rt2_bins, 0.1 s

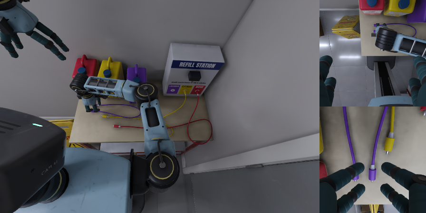R 434 86 76, 0 0 -100, -100 -1 0, 23, tips 18 -19 132, 19 20 131, -19 20 131, -19 -20 131. L 415 132 488, 0 0 -100, 0 -100 0, 112, tips 19 66 131, 19 -66 131, -19 -66 131, -19 66 131. Base. Camera 56 -185 841, 45 -11 -89, -3 -99 11

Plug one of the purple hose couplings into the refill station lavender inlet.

0 128 128 118 128 128 129 203 128 128 128 128 128 128 128 128 128 128 128 128 128 128 128 128 128 128 0 128 128 128 128 128 128 128 128 128 128 128 128 128 128 128
